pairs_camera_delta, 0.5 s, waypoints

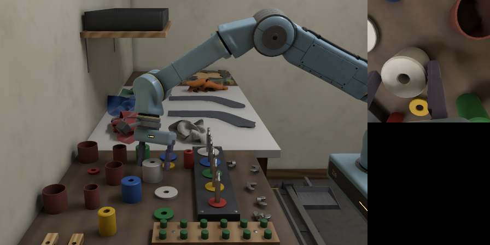R -107 102 949, -13 99 0, -93 -12 35, 63. Base. Camera 444, 0 -95 -32

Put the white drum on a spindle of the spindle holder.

position x=+1 y=+2 z=+0 rotation rx=+0.0 ry=+0.4 rz=+0.2 grip=-19
